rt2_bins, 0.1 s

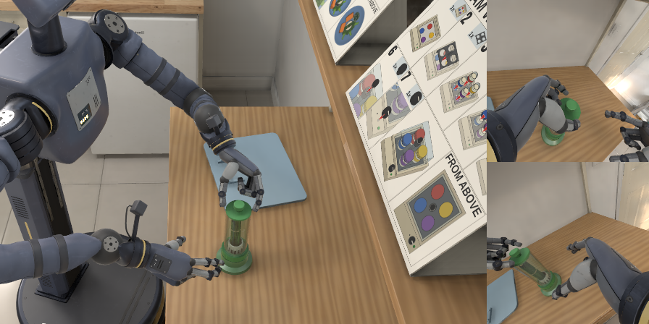R 508 -252 175, 33 75 -58, 92 -40 0, 96, tips 15 -8 124, 24 102 126, 6 103 125, -10 40 66, -21 39 60. L 563 -121 221, 11 -80 -59, -99 -16 3, 41, tips 15 -8 124, 15 -85 125, 6 -44 72, -10 -41 63, -22 -40 57. Base. Camera 730 -928 1175, -14 70 -70, 96 27 7

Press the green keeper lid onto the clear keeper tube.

0 128 128 128 128 128 128 0 128 128 128 128 128 128 128 128 128 128 128 128 128 128 128 128 128 128 128 128 128 145 128 128 128 128 128 128 128 128 128 128 129 129 129 128 129 128 128 128
